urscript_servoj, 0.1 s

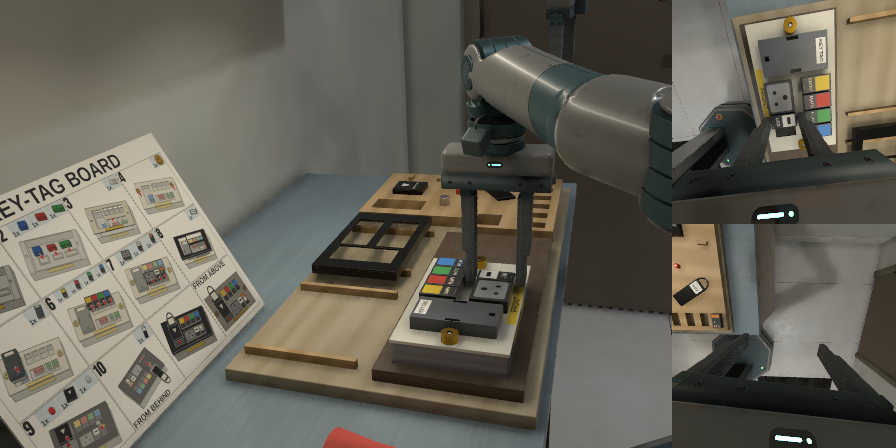R joints 100 62 -80 122 -75 104 -118, 476 -330 216, 0 0 -100, 0 -100 0, 128. L joints 76 78 -73 132 -90 94 -30, 416 403 86, 0 0 -100, 99 12 0, 51. Torso joints 625. Base. Camera 210 1177 469, 46 -81 -36, -88 -46 -7
servoj([1.7532, 1.0833, -1.3880, 2.1302, -1.3111, 1.8132, -2.0544]) # right
rq_move(0) # right
servoj([1.3266, 1.3672, -1.2762, 2.3043, -1.5727, 1.6427, -0.5162]) # left
rq_move(154) # left
set_torso([0.625])
set_base([0.000, 0.000, 0.0000])

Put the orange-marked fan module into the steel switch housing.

servoj([1.3537, 1.3637, -1.2549, 2.3049, -1.5370, 1.6751, -0.5098]) # left
rq_move(136) # left
